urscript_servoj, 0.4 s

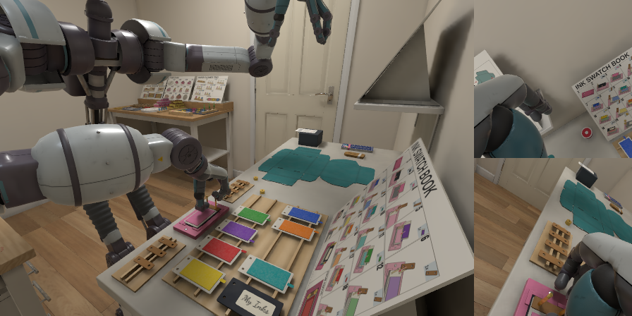R joints 80 44 -85 119 69 -49 -13, 509 13 25, 1 1 -100, 10 100 1, 21, tips 24 30 134, 25 87 136, 8 56 101. L joints 103 53 -46 118 68 -105 51, 659 240 496, 0 0 -100, -100 0 0, 119, tips 22 14 152, 30 -130 154, 6 -130 154. Torso joints 482. Base. Camera 905 -455 412, -51 78 -36, 84 54 -2
servoj([1.4037, 0.7759, -1.4791, 2.0805, 1.2018, -0.8574, -0.2231]) # right
rq_move(210) # right
set_thumb([0.024, 0.030, 0.134]) # right
set_index([0.025, 0.087, 0.136]) # right
set_middle([0.008, 0.056, 0.101]) # right
servoj([1.7912, 0.9166, -0.7955, 2.0518, 1.1838, -1.8349, 0.8959]) # left
rq_move(0) # left
set_thumb([0.022, 0.014, 0.152]) # left
set_index([0.030, -0.130, 0.154]) # left
set_middle([0.006, -0.130, 0.154]) # left
set_torso([0.482])
set_base([0.000, 0.000, 0.0000])

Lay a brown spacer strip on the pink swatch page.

servoj([1.4325, 0.7868, -1.4523, 2.1145, 1.2355, -0.8908, -0.2036]) # right
rq_move(184) # right
set_thumb([0.022, 0.020, 0.139]) # right
set_index([0.023, 0.096, 0.140]) # right
set_middle([0.009, 0.052, 0.097]) # right
set_base([0.000, 0.000, -0.0001])
